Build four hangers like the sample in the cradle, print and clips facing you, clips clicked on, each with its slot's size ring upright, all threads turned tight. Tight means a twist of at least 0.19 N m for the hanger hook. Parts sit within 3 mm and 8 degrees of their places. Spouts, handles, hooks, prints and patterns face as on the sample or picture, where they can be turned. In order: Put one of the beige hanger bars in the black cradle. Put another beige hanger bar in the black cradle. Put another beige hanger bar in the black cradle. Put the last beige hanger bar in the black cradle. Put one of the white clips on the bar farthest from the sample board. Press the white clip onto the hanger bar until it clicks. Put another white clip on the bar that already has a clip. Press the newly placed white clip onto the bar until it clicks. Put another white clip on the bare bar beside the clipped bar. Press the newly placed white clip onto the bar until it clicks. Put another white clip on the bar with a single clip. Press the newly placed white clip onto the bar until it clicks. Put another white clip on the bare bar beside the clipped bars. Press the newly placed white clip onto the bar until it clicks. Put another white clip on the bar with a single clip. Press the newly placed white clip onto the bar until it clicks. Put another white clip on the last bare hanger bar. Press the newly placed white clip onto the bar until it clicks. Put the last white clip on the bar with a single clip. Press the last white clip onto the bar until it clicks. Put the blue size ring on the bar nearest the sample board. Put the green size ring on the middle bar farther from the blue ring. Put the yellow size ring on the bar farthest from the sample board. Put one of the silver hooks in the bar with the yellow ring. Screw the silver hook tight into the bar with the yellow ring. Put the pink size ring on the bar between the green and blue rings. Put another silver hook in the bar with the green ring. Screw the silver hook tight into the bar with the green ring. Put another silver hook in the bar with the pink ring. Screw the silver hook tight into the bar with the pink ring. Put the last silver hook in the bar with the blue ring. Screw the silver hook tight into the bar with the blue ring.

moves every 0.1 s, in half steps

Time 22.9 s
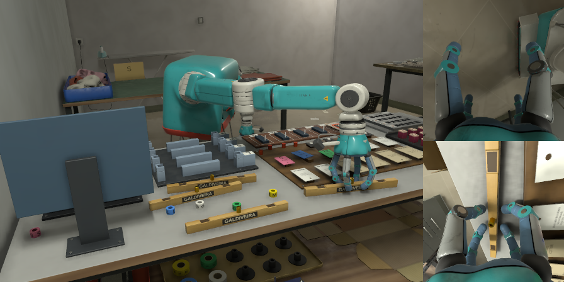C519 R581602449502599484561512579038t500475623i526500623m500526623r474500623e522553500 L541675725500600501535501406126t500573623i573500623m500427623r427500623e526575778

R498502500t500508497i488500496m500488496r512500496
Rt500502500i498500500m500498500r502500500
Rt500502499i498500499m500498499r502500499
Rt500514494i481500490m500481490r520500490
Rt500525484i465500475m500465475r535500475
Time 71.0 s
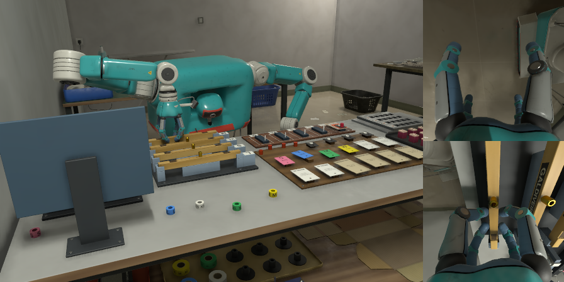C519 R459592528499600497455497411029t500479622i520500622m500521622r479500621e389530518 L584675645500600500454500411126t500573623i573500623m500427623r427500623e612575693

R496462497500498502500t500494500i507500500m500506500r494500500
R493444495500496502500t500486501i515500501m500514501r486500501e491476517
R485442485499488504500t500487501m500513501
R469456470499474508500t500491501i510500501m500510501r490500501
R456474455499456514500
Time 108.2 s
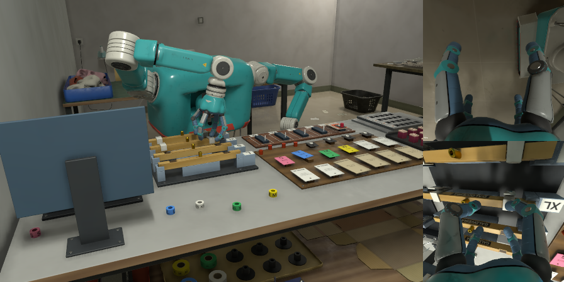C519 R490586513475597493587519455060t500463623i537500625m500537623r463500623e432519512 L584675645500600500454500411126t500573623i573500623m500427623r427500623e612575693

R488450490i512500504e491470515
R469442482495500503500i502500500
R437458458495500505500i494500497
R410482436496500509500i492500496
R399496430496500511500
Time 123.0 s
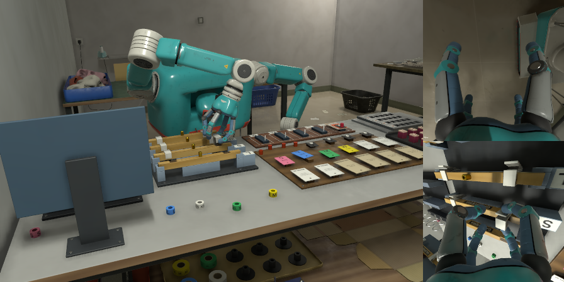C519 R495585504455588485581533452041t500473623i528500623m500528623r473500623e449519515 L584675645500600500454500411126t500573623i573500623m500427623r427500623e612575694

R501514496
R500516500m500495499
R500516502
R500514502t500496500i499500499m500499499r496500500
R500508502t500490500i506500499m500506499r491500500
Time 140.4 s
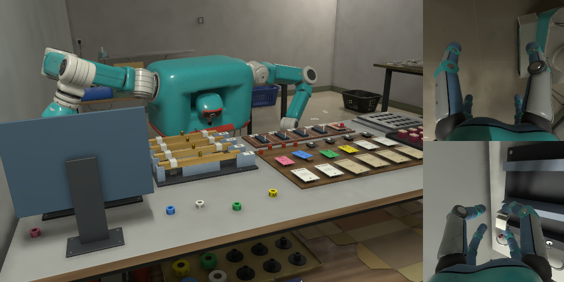C519 R392573457456589485582533452042t500473623i529500624m500528623r473500623e378528527 L584675645500600500454500411126t500573623i573500623m500427623r427500623e612575693

R594482528e534478482
R614496534m500497499
R617504536i496500499
R618506534m500496499
R618506534
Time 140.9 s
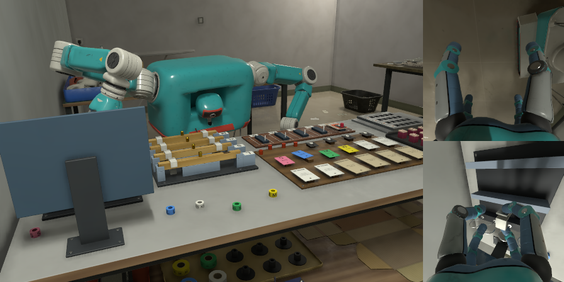C519 R421572466455588485581533452041t500473623i528500623m500528623r473500623e389523521 L584675645500600500454500411126t500573623i573500623m500427623r427500623e612575693

R619504537e573482471
R617504536i496500498e578480474
R618504534e584486475
R616506534e588494476
R615506536i496500499e593496481
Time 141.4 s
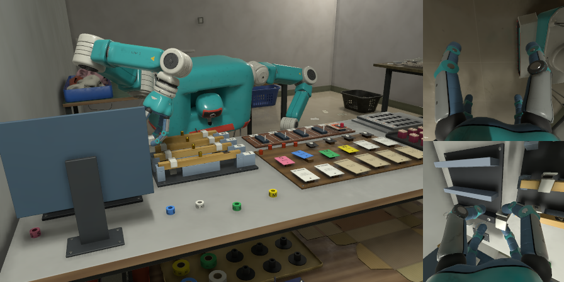C519 R453574475455588485581533452041t500473623i528500623m500528623r473500623e411520513 L584675645500600500454500411126t500573623i573500623m500427623r427500623e612575694

R617504536e598496488
R619502537
R618504534i495500499e606500501
R618506534e612496513
R612508533e608502518
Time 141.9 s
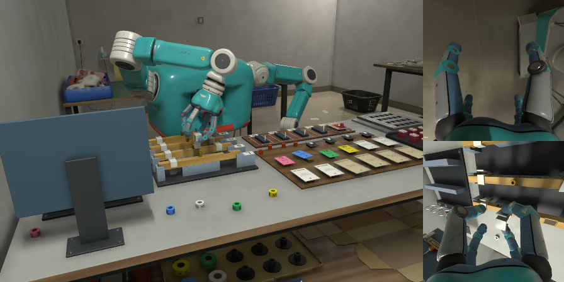C519 R485576484455588485581533452041t500473623i528500623m500528623r473500623e439519513 L584675645500600500454500411126t500573623i573500623m500427623r427500623e612575693

R595518526e593516515
R570530515m500495499e571524511
R540534505i495500500
R516532499
R503518496
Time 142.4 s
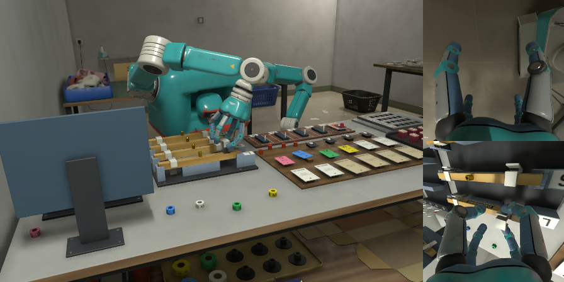C519 R501584488455588485581533452041t500473623i528500624m500528623r473500623e455524515 L584675645500600500454500411126t500573623i573500623m500427623r427500623e612575694

hold
R498498502i495500498
R498498502
hold
hold
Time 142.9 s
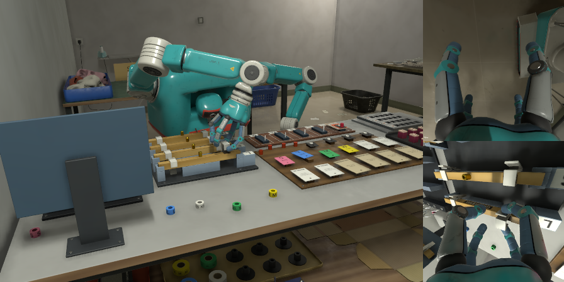C519 R501585488456588485582533452041t500473623i527500623m500528623r473500623e455525515 L584675645500600500454500411126t500573623i573500623m500427623r427500623e612575694

R500504498498500498500
R501512496m500494499
R500516498
R500516500
R500516502498500500500m500494498
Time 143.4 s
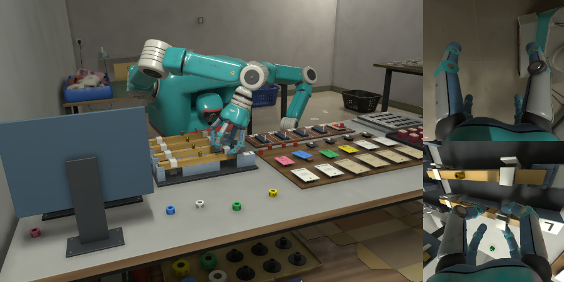C519 R501588487457589485582532452041t500473623i527500623m500528624r473500623e455526514 L584675645500600500454500411126t500573623i573500623m500427623r427500623e612575693

R499514504t500496500i499500498m500498498r496500500
R500508502t500490499i506500498m500505498r490500500
Rt500491500i508500499m500507499
Ri508500499m500507499
Ri505500501m500506500
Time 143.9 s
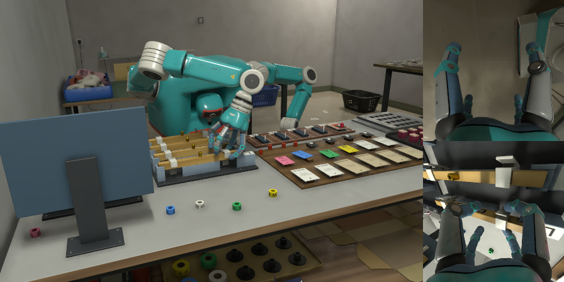C519 R501591487457589484582531452056t500464623i534500622m500533622r464500623e455527514 L584675645500600500454500411126t500573623i573500623m500427623r427500623e612575694

R498494502m500503501
R498488502m500502501
R500474502
R500464502
R499466494503500496500
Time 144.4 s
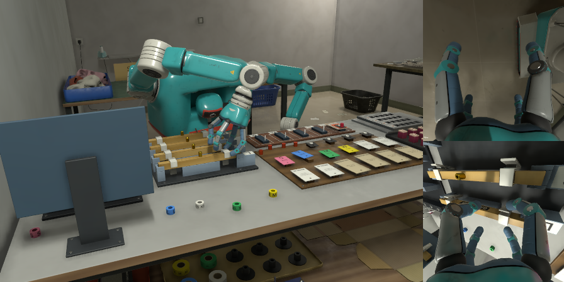C519 R501586487457589484582531452060t500463623i537500623m500537623r463500623e455526514 L584675645500600500454500411126t500573623i573500623m500427623r427500623e612575694

R497476481504500491500
R497488473508500481500
R497498471511500476500
R497504473508498479500
R498512479505498487500
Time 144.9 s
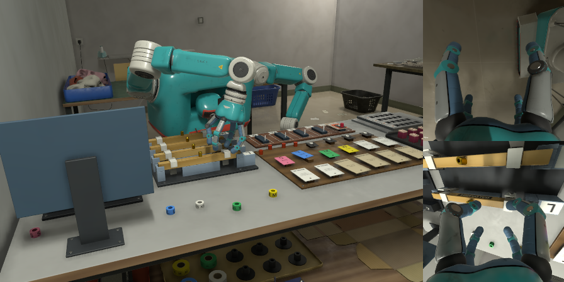C519 R501584481471595490586522454060t500463623i537500623m500537623r463500623e449527512 L584675645500600500454500411126t500573623i573500623m500427623r427500623e612575694

R500518488e493508497
R499524496e498508498
R498528500500500500500e501510496
R498532498i502500502
R497530495i504500503
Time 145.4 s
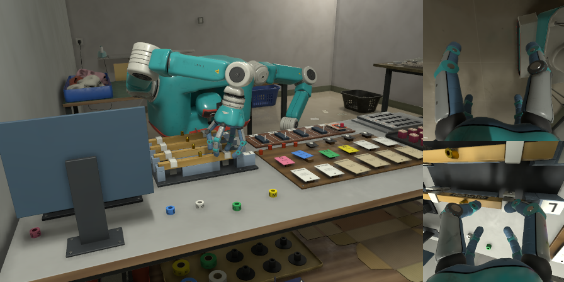C519 R502588480475597492588519455060t500463623i532500619m500537623r463500623e448528511 L584675646500600500454500411126t500573623i573500623m500427623r427500623e612575694

Ri507500505
R496526491497502504500i509500506
Ri510500507
R496522491i512500507
R496504491i513500507
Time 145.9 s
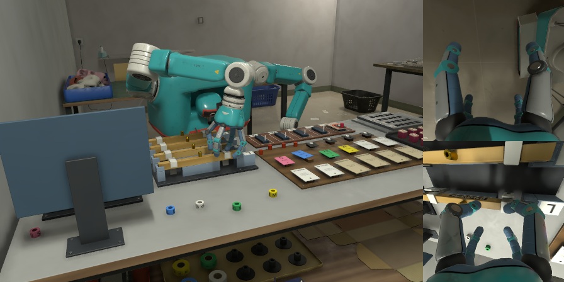C519 R502588481476597493588519456060t500463623i531500620m500537623r463500623e448528511 L584675646500600500454500411126t500573623i573500623m500427623r427500623e612575694

R494484491t500505500i505500506m500496500r504500500
R492460488495500503500i498500502m500495500r505500500
R488442486496494501500t500506500r505500500
R475454469494480499500t500501500i495500498m500498500r502500500
R463484448490462498500t500507498i487500496m500491498r509500498
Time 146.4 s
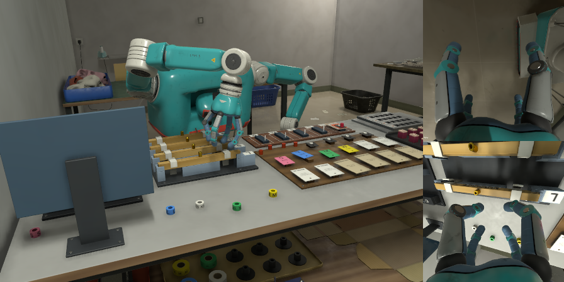C519 R499578476476596489590518461050t500469623i531500624m500532623r468500623e445525512 L584675645500600500454500411126t500573623i573500623m500427623r427500623e612575693

R456508439486446497500t500501500i498500499m500497500r502500500e441494491
R456514441484434499500t500506498i493500498m500493498r507500498
R456514443481430503500t500498501i504500501m500502501r498500501
R456518441479430506500m500502501
R456518441476432510500t500497501
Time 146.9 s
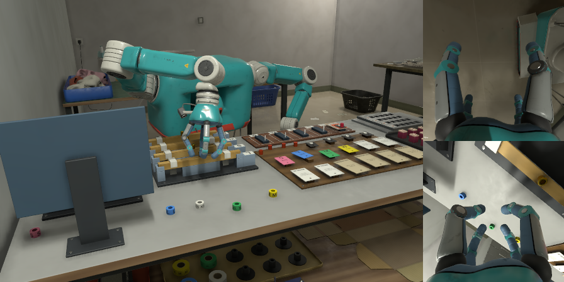C519 R488582459489592463597517514043t500472623i527500622m500528623r472500623e428525509 L584675645500600500454500411126t500573623i573500623m500427623r427500623e612575693

R458518441473432513500e437508500
R456518441472434517500
R456520441472440519500
R458524441474452518500
R464526444479466514500
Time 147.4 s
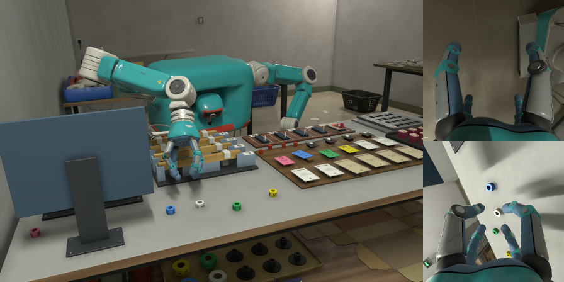C519 R477588442504580440572539557045t500471623i529500623m500529623r470500623e413529509 L584675645500600500454500411126t500573623i573500623m500427623r427500623e612575693

R476528457488480510500
R487526471
R495516485
hold
R500498500
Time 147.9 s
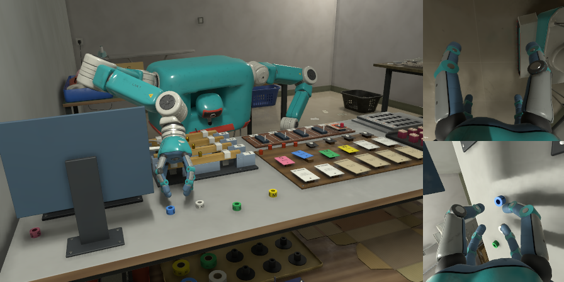C519 R473594434506577436565545561045t500470623i529500623m500529623r470500623e412533508 L584675645500600500454500411126t500573623i573500623m500427623r427500623e612575693

hold
hold
hold
R488500490
R480504478
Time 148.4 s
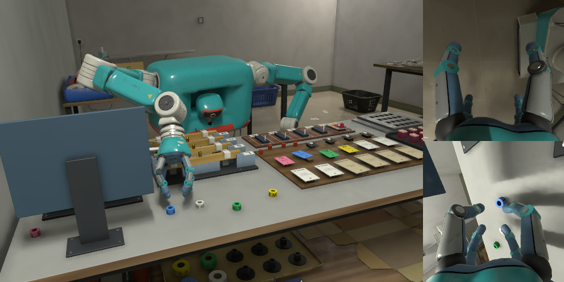C519 R472594433506577436565545561045t500470623i529500623m500529623r470500623e412534508 L584675645500600500454500411126t500573623i573500623m500427623r427500623e612575693

R479514472
R485522473
R492522480
R498518489t500504500i497500500m500496500r504500500e509506498
R501508496t500505500i496500500m500495500r505500500
